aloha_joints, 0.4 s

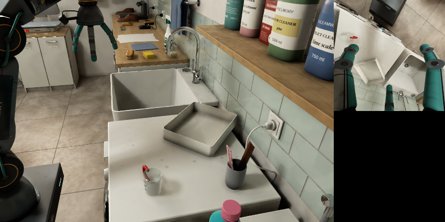R joints -37 13 56 -58 145 -111, 381 241 414, 0 0 -100, 0 100 0, 142, tips 0 -82 147, 71 41 147, -71 41 147. Torso joints 429. Camera 451 -663 675, 18 84 -51, 98 -20 0
[-0.641, 0.223, 0.973, -1.009, 2.533, -1.938, 1.00, 0.000, -0.082, 0.147, 0.071, 0.041, 0.147, -0.071, 0.041, 0.147, 0.429]

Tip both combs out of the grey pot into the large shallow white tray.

[-0.642, 0.224, 0.971, -1.013, 2.537, -1.941, 0.89, 0.000, -0.088, 0.144, 0.053, 0.030, 0.152, -0.053, 0.030, 0.152, 0.429]
